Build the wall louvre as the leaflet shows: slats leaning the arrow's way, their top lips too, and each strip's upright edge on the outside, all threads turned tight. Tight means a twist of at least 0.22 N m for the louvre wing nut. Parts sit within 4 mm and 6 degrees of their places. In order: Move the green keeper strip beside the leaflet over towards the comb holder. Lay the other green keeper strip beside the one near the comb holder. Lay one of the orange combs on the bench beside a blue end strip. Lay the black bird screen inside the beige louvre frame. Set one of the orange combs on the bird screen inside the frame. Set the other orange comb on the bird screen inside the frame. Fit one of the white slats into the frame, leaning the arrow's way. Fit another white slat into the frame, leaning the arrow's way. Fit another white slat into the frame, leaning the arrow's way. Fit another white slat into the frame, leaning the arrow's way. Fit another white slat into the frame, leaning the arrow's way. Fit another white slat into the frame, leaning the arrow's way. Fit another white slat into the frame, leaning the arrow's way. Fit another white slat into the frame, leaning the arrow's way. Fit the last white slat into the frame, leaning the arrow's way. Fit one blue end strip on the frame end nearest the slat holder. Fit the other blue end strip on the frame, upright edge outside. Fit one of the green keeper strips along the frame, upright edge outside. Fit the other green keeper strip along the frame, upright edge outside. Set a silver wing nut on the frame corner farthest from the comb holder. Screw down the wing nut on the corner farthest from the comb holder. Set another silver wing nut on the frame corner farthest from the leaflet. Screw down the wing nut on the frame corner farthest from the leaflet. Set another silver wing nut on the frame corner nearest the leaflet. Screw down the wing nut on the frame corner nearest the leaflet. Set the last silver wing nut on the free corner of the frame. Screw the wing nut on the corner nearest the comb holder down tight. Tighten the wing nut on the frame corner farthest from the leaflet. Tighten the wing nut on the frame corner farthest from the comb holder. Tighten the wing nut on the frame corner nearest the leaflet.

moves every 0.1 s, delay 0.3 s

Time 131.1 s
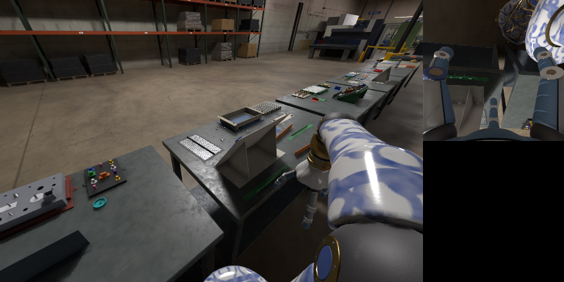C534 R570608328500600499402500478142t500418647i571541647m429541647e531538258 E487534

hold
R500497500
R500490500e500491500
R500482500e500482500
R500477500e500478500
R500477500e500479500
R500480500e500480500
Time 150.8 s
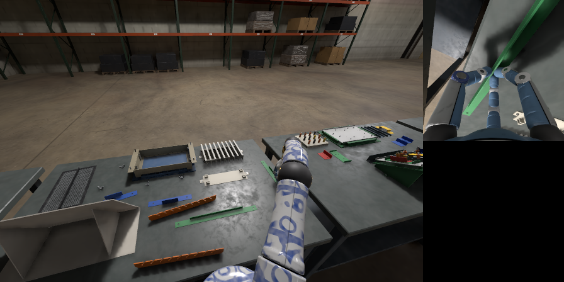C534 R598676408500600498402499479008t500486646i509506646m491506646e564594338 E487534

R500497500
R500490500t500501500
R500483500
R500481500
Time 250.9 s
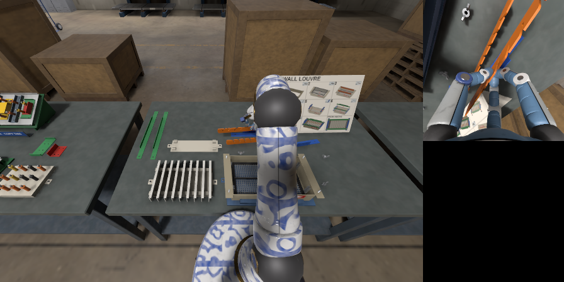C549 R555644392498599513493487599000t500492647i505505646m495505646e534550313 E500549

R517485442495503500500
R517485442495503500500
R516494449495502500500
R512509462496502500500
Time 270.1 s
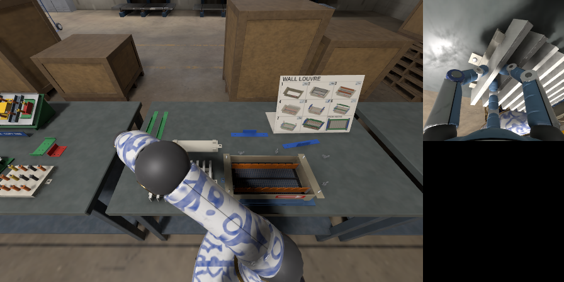C549 R437665340515599500599485499019t500483646i515509647m484509647e479562290 E500549

R501500500500500511500t500499500i495497500m505497500
R502500501500500511500i494497500m505497500
R501500501500500511500i494496499m505497500
R501500500500500510500t500501500i497498499m503498499
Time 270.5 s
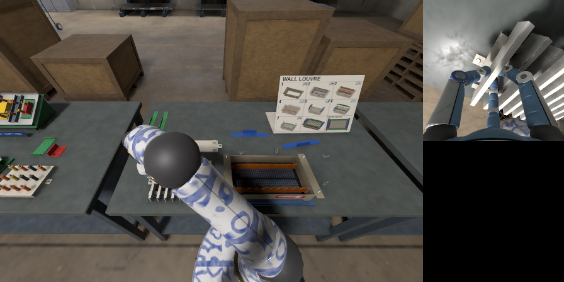C549 R437666339499600500600501499009t500486647i510506647m490506647e486557291 E500549

R501496500500500507500t500506498i493496495m507496495
R500490500t500511495i487492491m513493491
R500478500t500514493i483490488m517491488
R500467500
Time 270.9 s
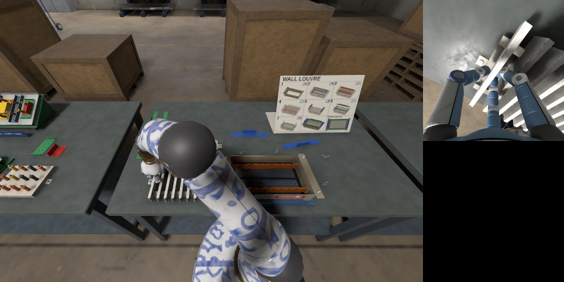C549 R437666340484599500599516499004t500485647i506503648m493504647e492553293 E500549

R501459500m516492490
R503456500
R514457500500500502500
R528463500500500504500
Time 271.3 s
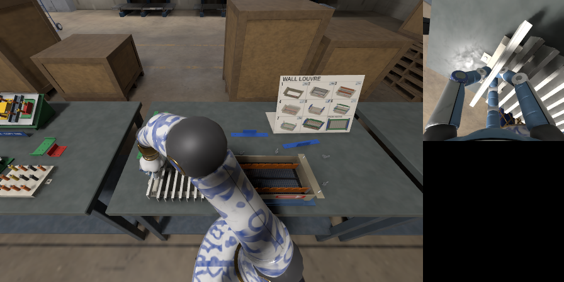C549 R437655340482598500598518499001t500487646i505503646m494503646e496548289 E500549

R547479501499500507500
R561496502499499509500
R568503502500500510500
R569503501500500510500
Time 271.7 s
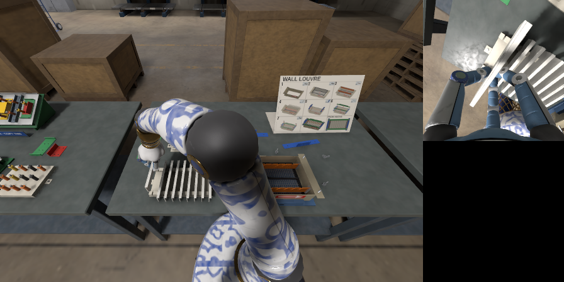C549 R445638340477597501597523499001t500487646i505502646m494503646e510540283 E500549

R569503501500500510500
R569504502500500510500
R569504502500499510500
R568504502500499509500
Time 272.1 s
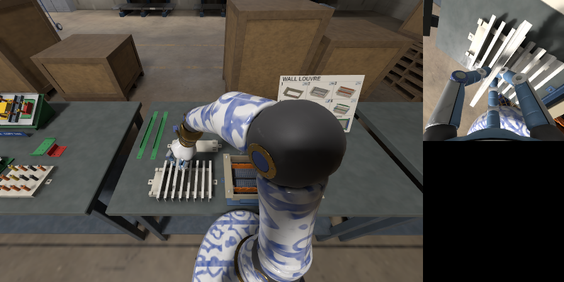C549 R474639340462593500592538499001t500487646i505503646m494503646e527534278 E500549

R568504502499499509500
R569504502499499509500
R569505502500500510500
R568505501500500510500e510512539
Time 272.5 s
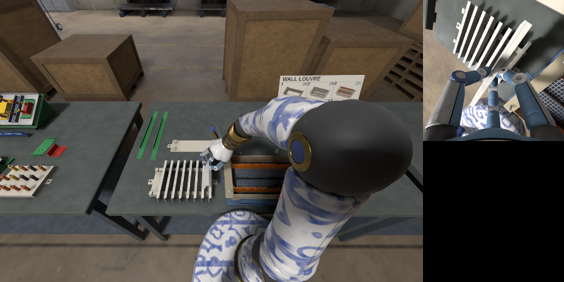C549 R504640340448585501585552500001t500487646i505503646m494503646e535534279 E500549

R563505501499499509500e513516542
R553507501499499507500e517518540
R533514501499499505500
R513520501499499503500
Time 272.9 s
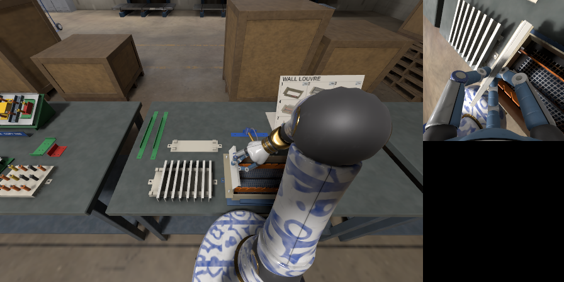C549 R532641341434576502576566500001t500487646i505503646m494503646e540539294 E500549

R499519501
R494514500500500500500
R495507499
hold
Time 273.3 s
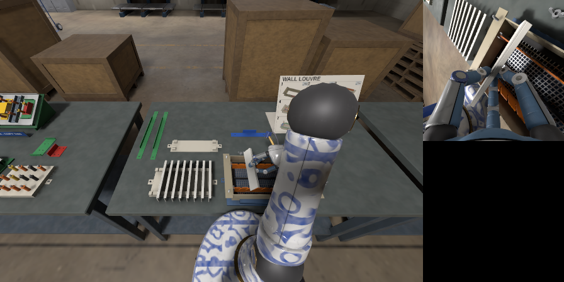C549 R543649341429570500570571500001t500487646i505503646m494503646e545545305 E500549

R500500500
R500500500
R499501500
R498505500499501502500
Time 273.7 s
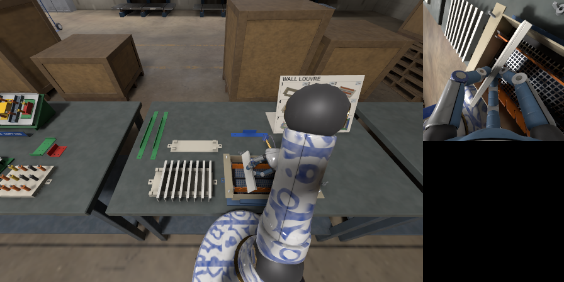C549 R542651341429570500570571500001t500487646i505503646m494503646e545546306 E500549

R496510500499502504500
R494512501
R492512500
R492510500
R494509500
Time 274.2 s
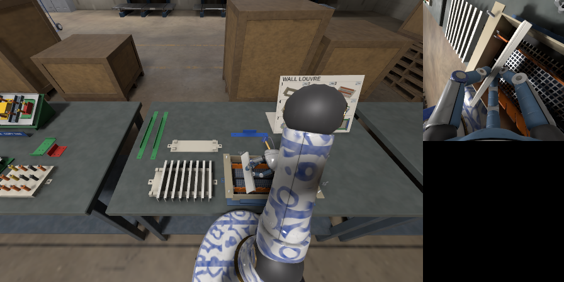C549 R541654341427568501568573498001t500487646i505503646m494503646e546548310 E500549

R494508499
R494508499
R495508500
R495507500
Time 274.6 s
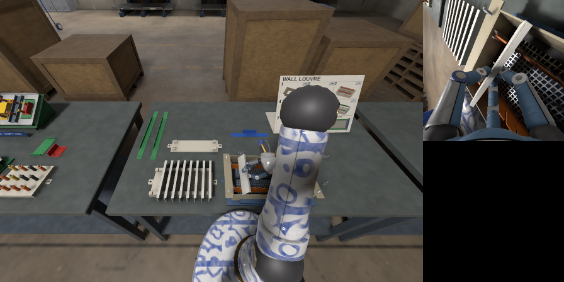C549 R538658341426568501568574498000t500487646i505502646m495503646e545550312 E500549

R497504500
hold
hold
Rt500512494i484491489m515492490
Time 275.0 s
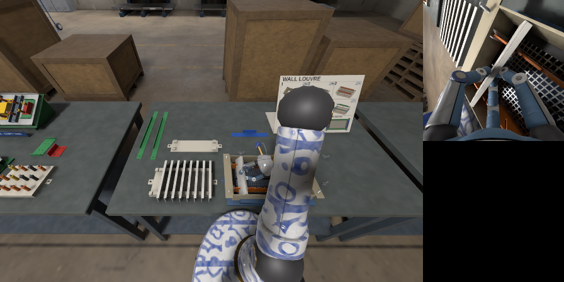C549 R535661341427568501568573498001t500487646i505503646m495503646e545551314 E500549

Rt500507496i491495493m508496494
Rt500497499i505503498m495503499
Rt500490500i514509500m486509500
Rt500489501i515509501m486509501
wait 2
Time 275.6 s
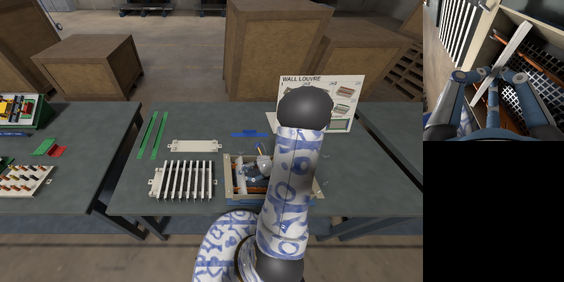C549 R535661341427568501568573498005t500485645i507504645m492504645e545551314 E500549

hold
R501499500
R507495500
R514491500
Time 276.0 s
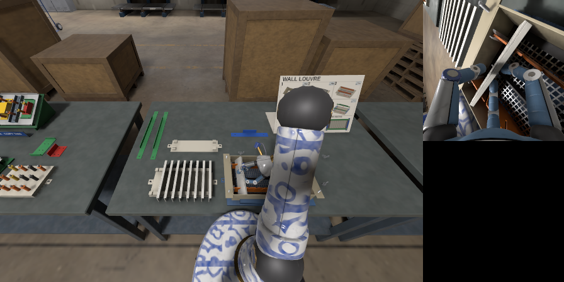C549 R535661341427568501568573498032t500476646i521512646m480512646e545551314 E500549

R515487500
R512484500
R502475500499500498500
R487470499499500495500
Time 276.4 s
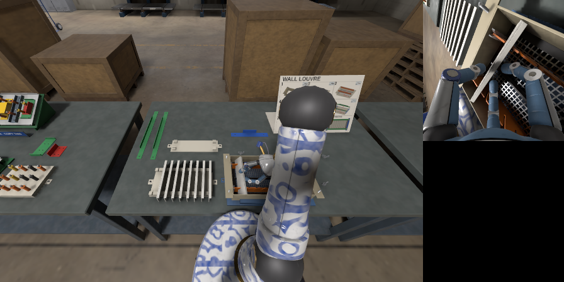C549 R540658341427568501568573498032t500476646i521512646m480512646e546550312 E500549

R462480499500500489500
R441495499500500484500
R431503499500500480500
R430504498500500479500
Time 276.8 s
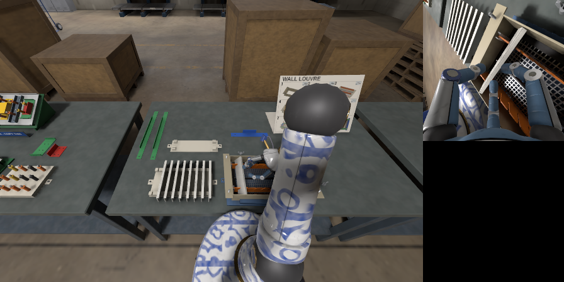C549 R537649341431572501572569497032t500476646i521512646m480512646e540541299 E500549

R430504498500500480500
R430504499500500480500
R429505499500500480500
R428505498500500480500e454510501
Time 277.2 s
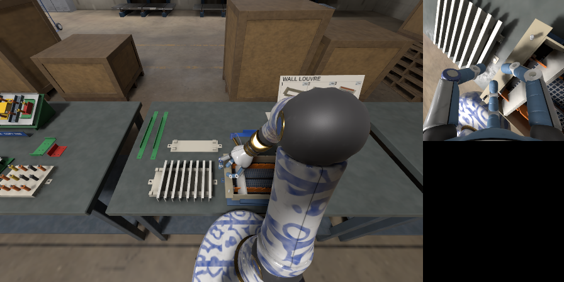C549 R508650340456590500590544498032t500475646i521512646m480512646e530535284 E500549

R429506497500501480500
R429506497501501480500
R434506498500500481500
R441507498500500483500
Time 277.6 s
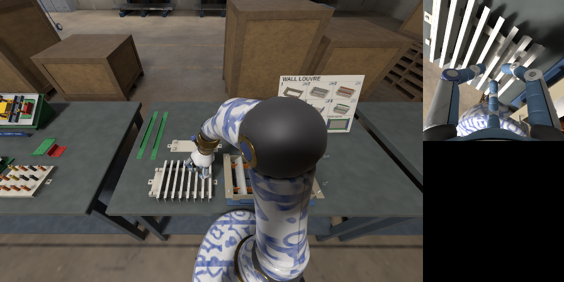C549 R479653340486599499599514499032t500475646i521512646m480512646e510540284 E500549

R455510498500500487500
R470513499500500492500
R483515500500500496500
R491516500
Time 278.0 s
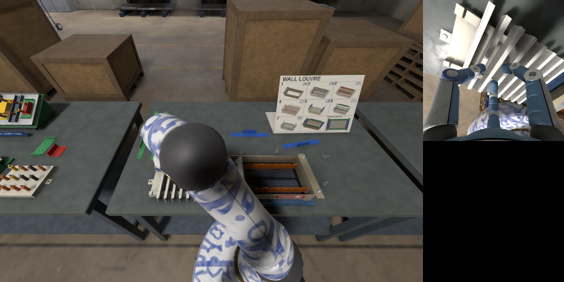C549 R452656339514599499599486499032t500475646i521512646m480512646e486554285 E500549

R497515500501500500500
R500513500
R500507500500500500500
hold
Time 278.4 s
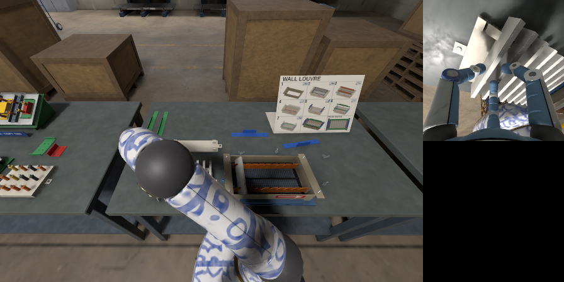C549 R445662339520598499598480499032t500475646i521512646m480512646e479561287 E500549

hold
R500500500500500501500t500502500i498499500m501499500
R500501500500500502500t500505500i496498500m503498500
R500500500500500503500
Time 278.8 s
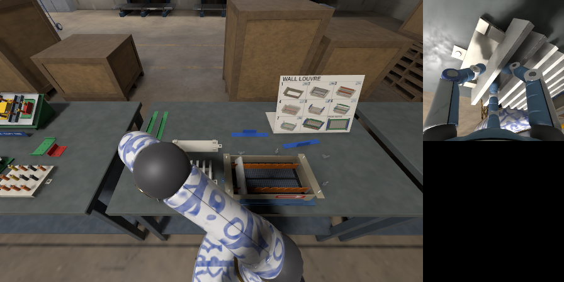C549 R445665339521598500598479499032t500475646i521512646m480512646e479562287 E500549

R500500500500500504500t500505500i496498500m503498500
R500500500500500506500t500505500i496498500m503498500
R500500501500500508500t500505500i496498500m503498500
R501500500500500510500t500505500i496497500m504498500
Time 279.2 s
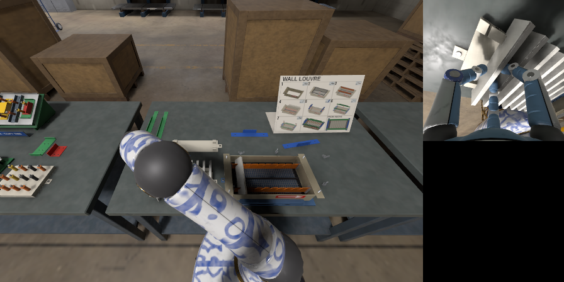C549 R445665339517599500599483499024t500481646i517510646m482510646e480560287 E500549

R501500500500500512500t500505500i496497500m504498500
R501500500500500513500t500505500i496497500m504498500
R502500500500500513500t500499500i495497500m504497500
R502500500500500512500i495497500m504497500
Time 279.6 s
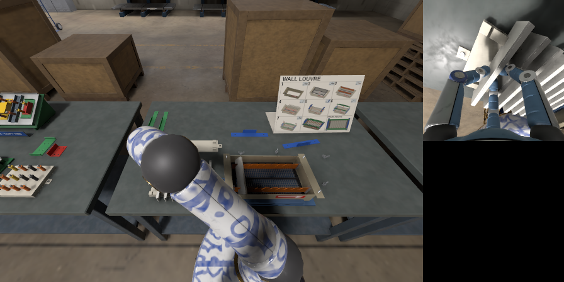C549 R445666339504600500600496499015t500486647i513508647m486509646e486556288 E500549

R502499501500500510500i495497499m504497500
R501496501500500506500i495497500m504497500
R500491500500500503500i495497500m504497500
R500478499m505497500
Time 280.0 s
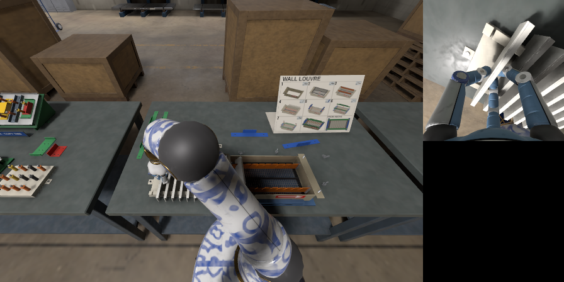C549 R445666339485599500599515499007t500486647i508505647m491505647e493551291 E500549

R501466499t500505498i495497496m505498497
R501458500t500510496i490494492m511495493
R502456500t500514493i484491488m516492488
R514459500500500502500t500513493i484491488m516491489
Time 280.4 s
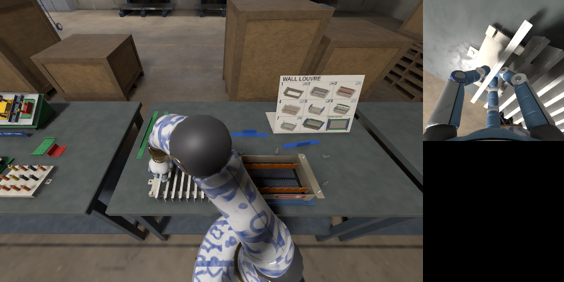C549 R445657339482598500598518499004t500485647i506503648m493504648e498547288 E500549

R530464500500500504500t500513493i483490488
R548479501500500507500
R561495502500500509500
R568503502499500510500
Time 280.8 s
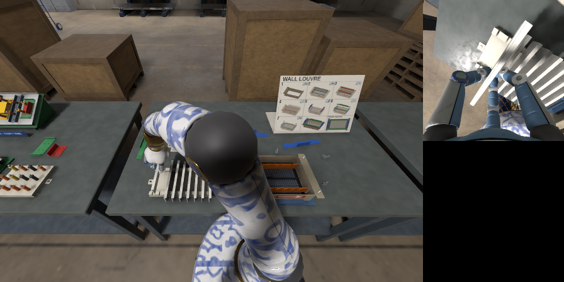C549 R449641339479598501598521499001t500487646i505503646m494503646e509540282 E500549

R569504501499500510500
R569503501500499510500
R569503501500499510500
R569504502500500509500
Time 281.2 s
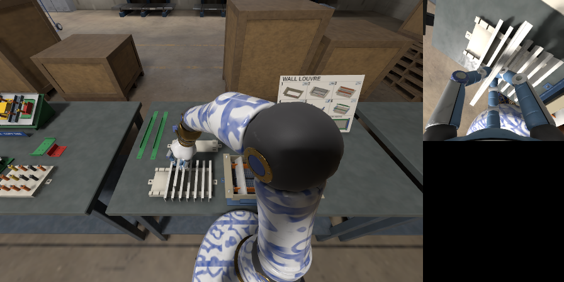C549 R479639340464593500593536499001t500487646i505503646m494503646e526534277 E500549

R569505502500500509500
R569505502499500510500
R569504502499499510500
R569504502500499509500e506512541
